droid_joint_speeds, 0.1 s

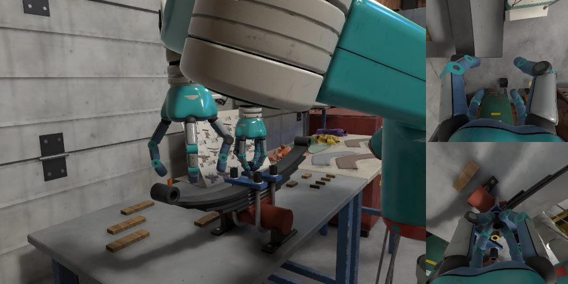R joints 87 20 -64 81 -95 97 82, 450 9 168, 0 1 -100, -100 8 0, 14, tips 0 -14 122, 13 0 122, 0 13 123, -14 0 123. L joints 70 89 -49 118 -74 99 -93, 375 367 255, -1 -1 -100, -78 -63 1, 77, tips 0 45 123, 45 0 123, 0 -45 123, -45 0 123. Torso joints 427. Base. Camera 77 765 381, 54 -83 -17, -84 -54 -3

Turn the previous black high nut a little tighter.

[0.00, 0.00, 0.00, 0.00, 0.00, 0.00, 0.05, 1.00, 0.000, 0.019, -0.020, -0.030, 0.000, -0.030, 0.000, -0.029, -0.039, 0.030, 0.000, -0.040, 0.00, 0.00, 0.00, 0.00, 0.00, 0.00, 0.00, 0.39, 0.000, 0.000, 0.000, 0.000, 0.000, 0.000, 0.000, 0.000, 0.000, 0.000, 0.000, 0.000, 0.000, 0.000, 0.000, 0.00]
